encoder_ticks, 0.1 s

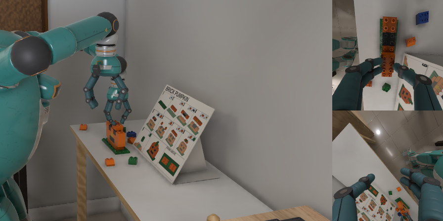R joints 85 96 -49 126 113 -98 -103, 338 -307 326, 1 1 -100, -92 39 -1, 56, tips 0 -37 146, 12 36 147, -12 36 147. L joints 85 66 -79 114 -94 78 80, 424 198 122, 1 0 -100, 97 22 1, 22, tips 0 20 145, 12 -19 147, -12 -19 147. Torso joints 469. Base. Camera 234 -1679 681, 20 94 -26, 98 -19 4
3016,3143,1496,3482,3338,932,881,56,0,-37,146,12,36,147,-12,36,147,3016,2795,1151,3344,976,2931,2960,22,0,20,145,12,-19,147,-12,-19,147,469,0,0,2048

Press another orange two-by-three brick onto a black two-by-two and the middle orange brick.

3016,3141,1495,3481,3337,931,881,56,0,-37,146,12,36,147,-12,36,147,3003,2787,1145,3337,960,2921,2960,6,0,17,145,12,-17,147,-12,-16,147,469,0,0,2048
